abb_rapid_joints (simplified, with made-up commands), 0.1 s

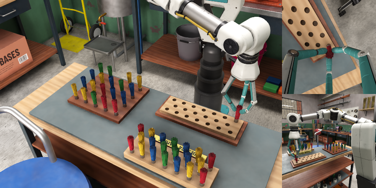R joints 118 -9 -111 68 -59 77 133, 488 236 950, -1 2 -100, -44 90 2, 14, tips 0 -12 198, 12 7 199, -12 7 199. Torso joints 280. Base. Camera 1303 336 1659, -66 -40 -63, -47 88 -6
MoveAbsJ [118.2,-9.3,-111.0,67.8,-58.6,76.9,133.5], v10, fine, tool0;
g_MoveTo 13.5;
Set_thumb [0.0,-11.5,198.2];
Set_index [11.9,7.4,198.6];
Set_middle [-11.9,7.3,198.7];
Set_torso [280.4];
Set_base [0.0,0.0,0.0];

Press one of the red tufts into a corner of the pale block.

MoveAbsJ [117.3,-9.4,-111.6,68.1,-59.2,75.9,133.7], v50, fine, tool0;
g_MoveTo 12.9;
Set_thumb [0.0,5.4,192.2];
Set_index [-14.1,-8.6,185.7];
Set_middle [15.1,-6.7,185.7];
